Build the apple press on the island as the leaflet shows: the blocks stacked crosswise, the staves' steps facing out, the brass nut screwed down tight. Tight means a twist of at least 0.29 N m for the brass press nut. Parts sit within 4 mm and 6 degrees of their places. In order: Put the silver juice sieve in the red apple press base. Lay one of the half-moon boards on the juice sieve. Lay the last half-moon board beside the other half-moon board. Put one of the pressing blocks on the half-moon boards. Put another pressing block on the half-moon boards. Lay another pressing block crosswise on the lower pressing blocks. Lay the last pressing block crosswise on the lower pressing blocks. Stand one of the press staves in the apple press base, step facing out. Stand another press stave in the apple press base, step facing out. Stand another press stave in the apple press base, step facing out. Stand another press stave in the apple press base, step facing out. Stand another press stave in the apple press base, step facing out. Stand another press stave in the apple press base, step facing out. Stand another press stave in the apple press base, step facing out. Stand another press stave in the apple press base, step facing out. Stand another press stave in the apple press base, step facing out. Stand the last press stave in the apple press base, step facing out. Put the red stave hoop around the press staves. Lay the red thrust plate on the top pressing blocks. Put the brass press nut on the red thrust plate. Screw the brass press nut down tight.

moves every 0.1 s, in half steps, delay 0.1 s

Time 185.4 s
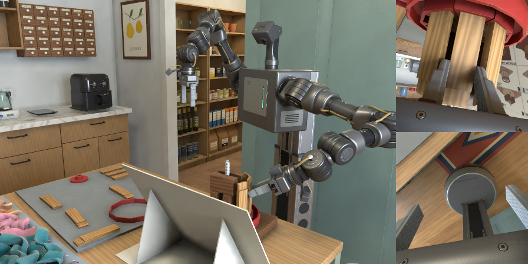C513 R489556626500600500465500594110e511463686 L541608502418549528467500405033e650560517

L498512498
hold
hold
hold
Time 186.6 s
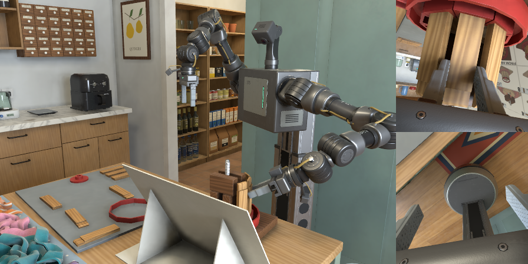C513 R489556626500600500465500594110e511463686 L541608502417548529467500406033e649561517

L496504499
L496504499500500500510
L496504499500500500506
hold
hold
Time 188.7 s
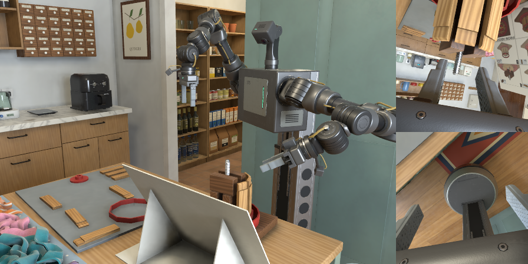C513 R489556626500600500465500594110e511463686 L550583499418549528467500405039e655557519

L496462501
L496476499
L496490499
hold
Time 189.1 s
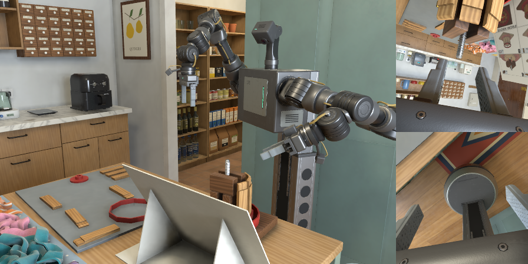C513 R489556626500600500465500594110e511463686 L550575499417549528468500405039e653556518

hold
hold
B502500496
B506500486
B512500471
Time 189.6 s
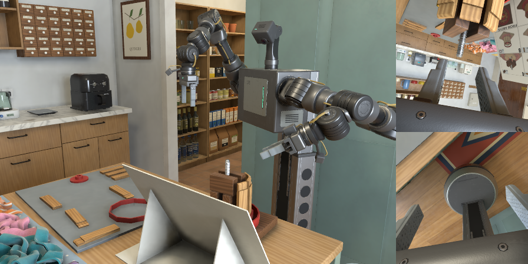C513 R488556626500600500465500594110e511463686 L549575500418549528467500406039e653556518

R490506502 L490504500 B519499456
R488506502 B525499443
L486504503 B529498434
R492504502 B530498430
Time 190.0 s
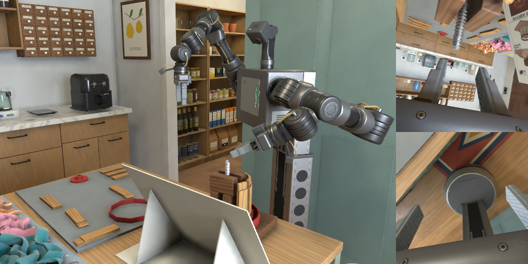C513 R478556637500600500477500597110e507463694 L523575504421549538456500410039e627556510

B531498428
B531498430
B528498435
B525499444
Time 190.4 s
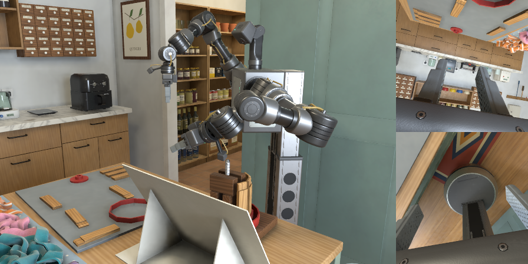C513 R460556662500600500500500600110e502463711 L473575522433549555436500423039e571555503

L500502500 B520499456
B513499470
R502500498 L504502497 B506500486
R503500495 L507502495
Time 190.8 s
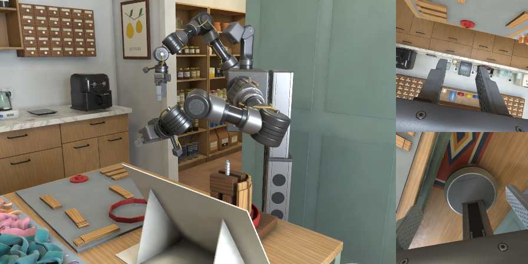C513 R454556676500600499511500599110e502463718 L450576535440549563428500431039e552555504

hold
L501504494
hold
hold
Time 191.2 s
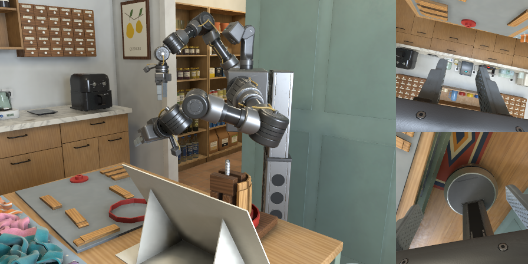C513 R455556675500600500512500599110e502463718 L451575535439549563428500431039e551556504

hold
hold
hold
hold
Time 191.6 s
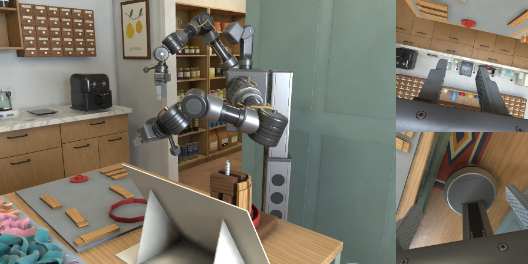C513 R454556676500600500512500599110e502463718 L450575535440549563428500431039e551556504

hold
L494504501498500498504
L492506502494500499500
L488508500489500498500
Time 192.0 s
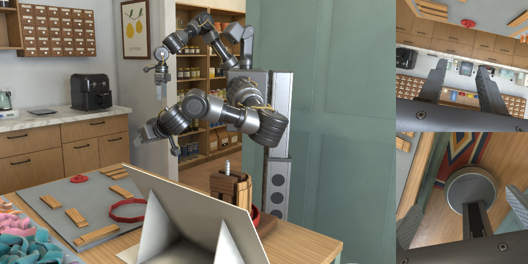C513 R454556676500600500512500599110e502463718 L450575535440549563428500431039e551555504

L480514502485500497500
L469522508481500496500
L460530516476502495500
L453540528474504493500
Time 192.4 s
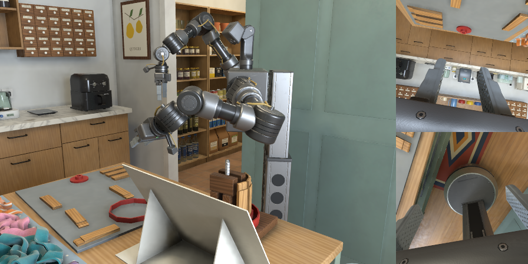C513 R454556676500600500512500599110e502463718 L447577536441556558428494431043e547552503

L448550537474506493500
L446562548478508492500
L448572555484508493500
L455580560493506493500
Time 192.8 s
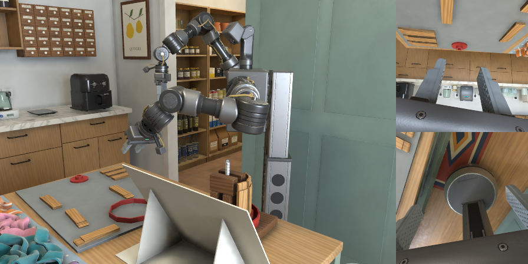C513 R454556676500600500512500599110e502463718 L438586543446568550424487436043e535545503

L461586561496504493500
L471592557503500493500
L480596553507496493500
L491594545511492492500
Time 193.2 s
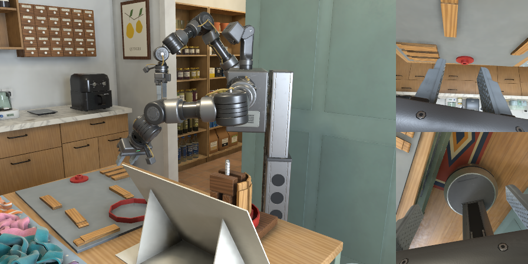C513 R454556676500600500512500599110e502463718 L430602554451572549422488439043e522541504

L495584538511490494500
L499572527511490494500
L502558518509492494500
L500540510505492497500
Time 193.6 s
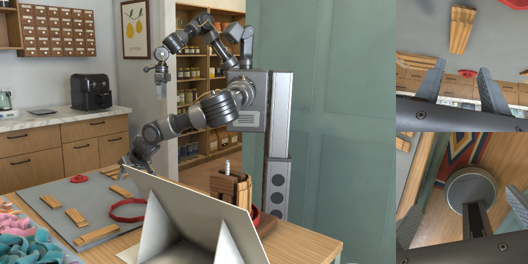C513 R454556676500600500512500599110e502463718 L429619563452571551425496434043e514542506

L501528506504494497500
hold
hold
hold
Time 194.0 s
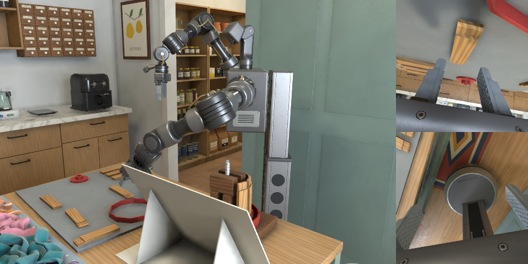C513 R454556676500600500512500599110e502463718 L430624564452571551427500431043e512543507

hold
hold
L496504499
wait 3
L498508500
L496514503
L493522505
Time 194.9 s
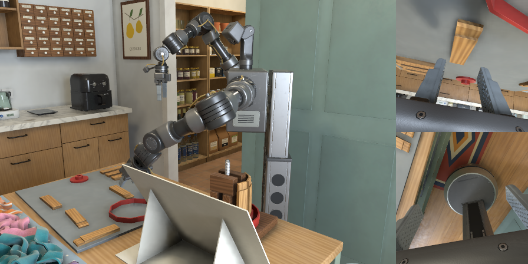C513 R454556676500600500512500599110e502463718 L430624564452571551427500431043e511543507

L489528508
L486536511
L486540513
L486540513
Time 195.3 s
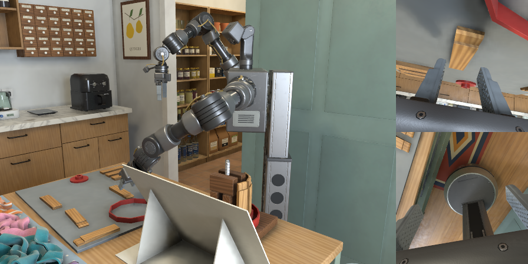C513 R454556676500600500512500599110e502463718 L428629566452571551427500431043e508545509

L488536511500500502500
L489530508e498516502
L493522504
L495514503
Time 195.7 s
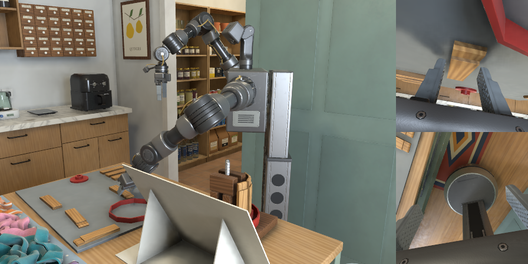C513 R454556676500600500512500599110e502463718 L426635568451571552427500432043e503548511

L495510503
hold
hold
hold
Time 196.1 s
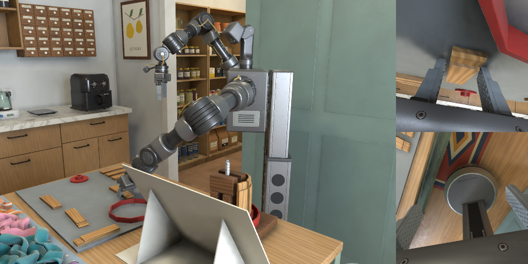C513 R454556676500600500512500599110e501463718 L425637569451570552427500432043e502549511

L500504498500500500460
L500504498500500500460
L498504498500500498460
L498504498500500498466
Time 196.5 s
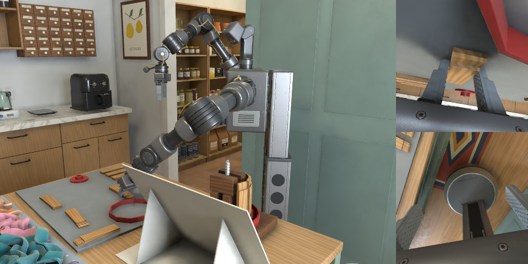C513 R454556676500600500512500599110e501463718 L426637569451570551427500431033e502549511

hold
L498504500500500500500
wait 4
L498500498
L498494498
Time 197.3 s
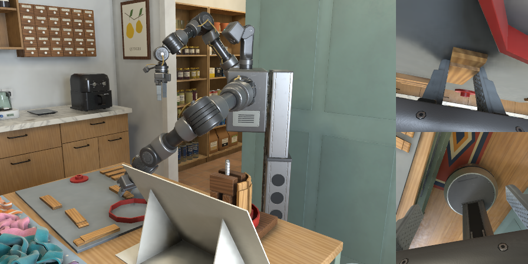C513 R454556676500600500512500599110e501463718 L426637569451571551427500431033e502549511

L498486498
L500478498502498500500
L505470493503496495500
L512466487507494493500
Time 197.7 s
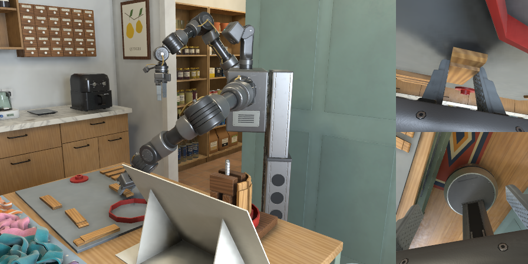C513 R454556676500600500512500599110e501463718 L426634568451571551427500431033e503548511

L520466480508492488500
L527466472511488485500
L536470464514484481500
L543476459518480476500
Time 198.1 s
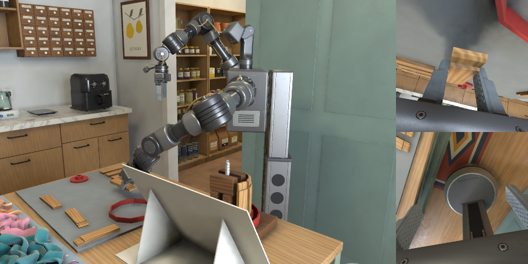C513 R454556676500600500512500599110e501463718 L430626565453571552432509427033e510545508

L546478454517478474500
L547480452519478472500
L551482451518478470500
L551482449518478470500
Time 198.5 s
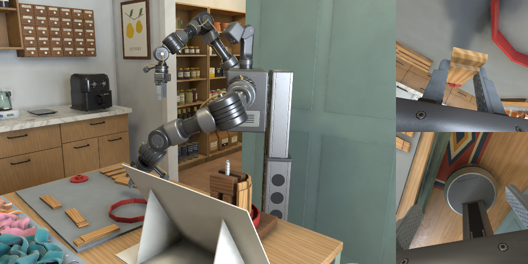C513 R454556676500600500512500599110e501463718 L439621556457572554446528420033e522543504

L549482449517476472500
L549482451517476472500e568506492
L549480451516476470500
L549480451516476470500
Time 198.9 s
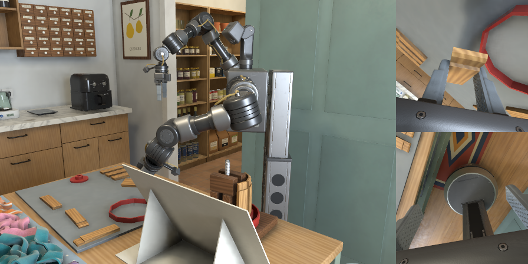C513 R454556676500600500512500599110e501463718 L449617546462573557467546418033e533543503

L551482451514476469500
L551482449514476469500
L549482451514478471500
L549482451514478471500
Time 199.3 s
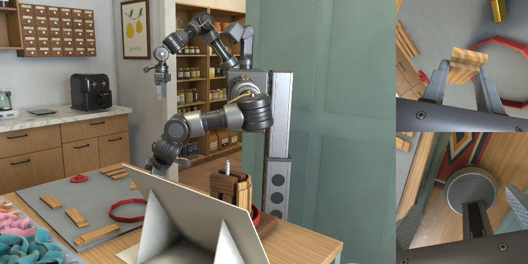C513 R454556676500600500512500599110e502463718 L460612537468574559491559420033e541544502

L549482451512476469500
L549480451512476469500
L549480451512476469500
L549480451512476469500e523478504
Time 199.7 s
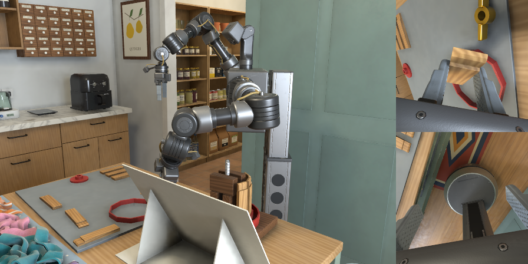C513 R454556676500600500512500599110e502463718 L472607526474575561520566428033e548542502

L549482451512476469500e517466503
Re511492504 L549482451512478469500e509458502
L549482449510478467500e502458502
L549486451509476465500e500460502
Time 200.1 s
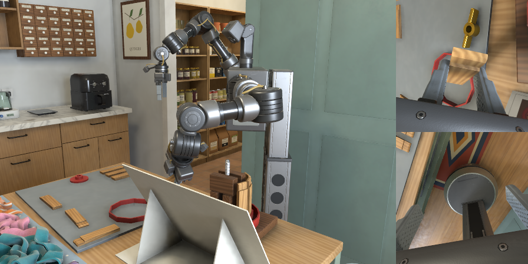C513 R454556676500600500512500599110e501463718 L482603516479574564545565439033e548535503

L547482452510476467500e493452504
L549486451510478467500e484452503
L547488452508478470500e477446507
L546490454506478470500e471448508
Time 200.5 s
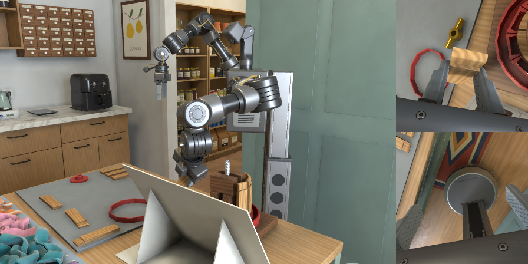C513 R454556676500600500512500599110e502463718 L491600508484574565565558450033e545529503

L542492457507480472500e463452509
L537492460505482474500e451458510
L537492462505484474500e445458513
L539492460505482473500e446460515
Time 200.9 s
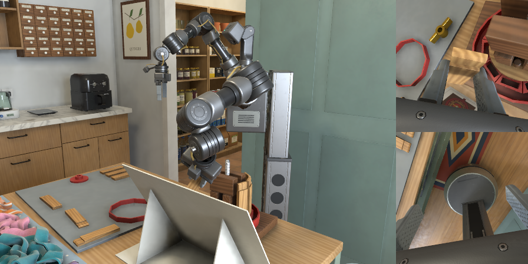C513 R454556676500600500512500599110e502463718 L500597500488574567581546463033e536521504

L544492454504480471500e448470515
L549490451504478469500e451486512
L551490451505478466500e456504507
L549492451505478466500e464518503
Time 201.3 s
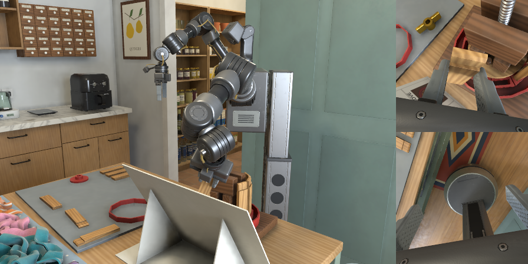C513 R454556676500600500512500599110e502463718 L509595491493573568592531476033e525515507

L546494456504478469500e475528499
L540498467503480473500
L535504481502484477500
L527512494502488481500
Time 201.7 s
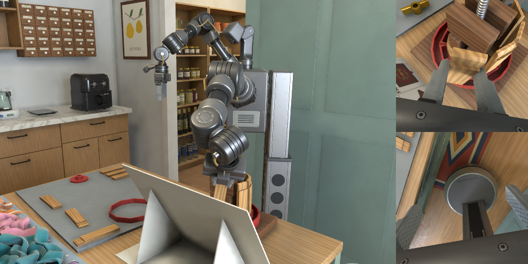C513 R454556676500600500512500599110e502463718 L518593483498572570599511491033e518520508

L521516504501492485500
L513518512500494492500
L504518518501498496500
L499516516
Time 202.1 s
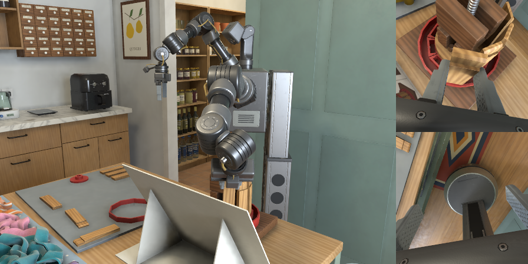C513 R454556676500600500512500599110e502463718 L523595483501571570600501498033e519522507

L498512513500500498500
L497508507
hold
hold
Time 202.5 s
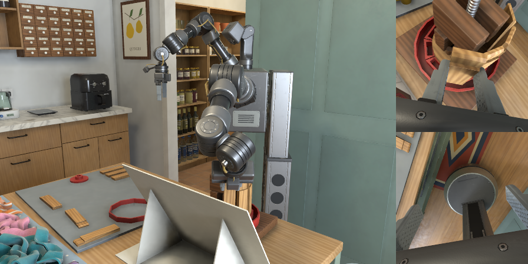C513 R454556676500600500512500599110e502463718 L524597486501571570600500499033e520521507

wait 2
L496504501
L497508505
L497510507
L496510509
L496510509
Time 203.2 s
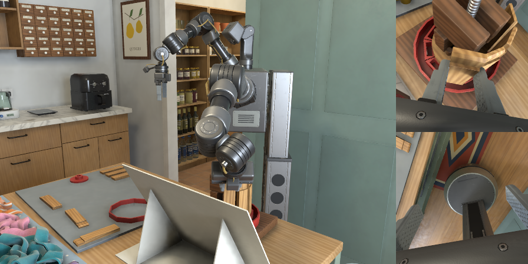C513 R454556676500600500512500599110e502463718 L524598487501571570600500499033e520521507

L496510509
L498510509
L496510509
L497510507
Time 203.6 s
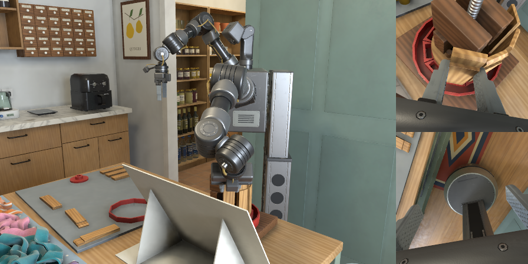C513 R454556676500600500512500599110e502463718 L523599489501571570600500499033e521521506

L497512505
L496512503
L496514501
L498516498
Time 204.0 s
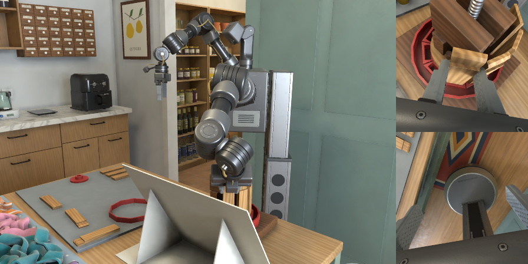C513 R454556676500600500512500599110e502463718 L523601490501571570600500499033e522522506

L498516498
L498514498
L496514499
L496514499
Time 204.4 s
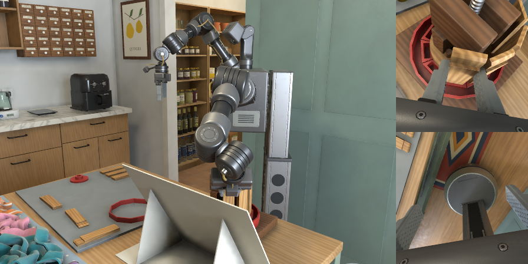C513 R454556676500600500512500599110e502463718 L523604490501571570600500499033e522524506

L496516499
L498514498
L498514500
L498514500
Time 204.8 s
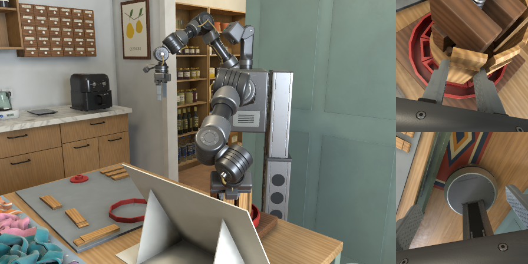C513 R454556676500600500512500599110e502463718 L523606490501571570600500498033e523525505

L496514499
L496510499
hold
hold
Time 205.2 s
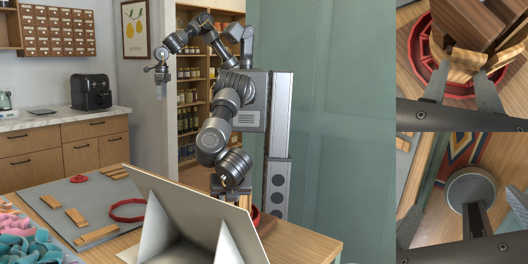C513 R454556676500600500512500599110e502463718 L523608490501571570600500499033e523527505

hold
L495504497
hold
hold
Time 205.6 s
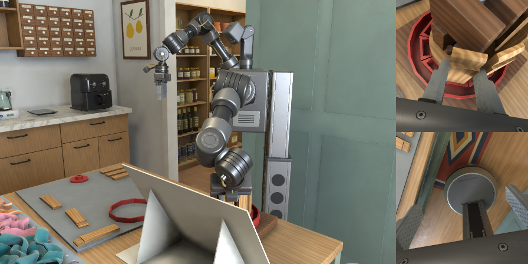C513 R454556676500600500512500599110e501463718 L523607490501571570600500499033e523527505

hold
L496504499500500500500
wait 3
L498504498500500500510
L498504498500500500506
hold
hold
